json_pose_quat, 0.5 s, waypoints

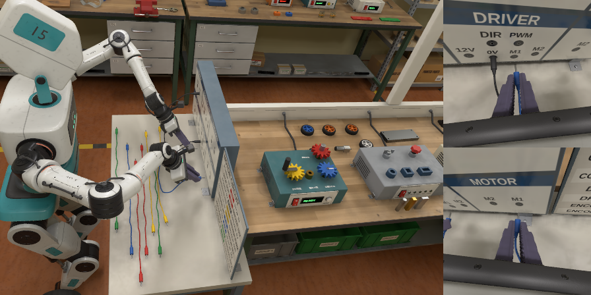R 590 -142 97, 57 21 -79, 0 -97 -26, 10. L 591 58 69, 57 -22 -79, 0 -96 26, 11. Base. Camera 353 -1101 1204, 23 69 -68, 97 -19 13
{"right": {"position": [0.590, -0.142, 0.097], "rotation": [0.124, -0.945, 0.038, -0.299], "gripper": 0.010}, "left": {"position": [0.591, 0.058, 0.069], "rotation": [0.127, 0.946, 0.039, 0.296], "gripper": 0.011}, "base": [0.000, 0.000, 0.000]}

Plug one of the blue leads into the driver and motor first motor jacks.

{"right": {"position": [0.605, -0.141, 0.096], "rotation": [0.124, -0.946, 0.038, -0.299], "gripper": 0.002}, "left": {"position": [0.606, 0.058, 0.071], "gripper": 0.000}}
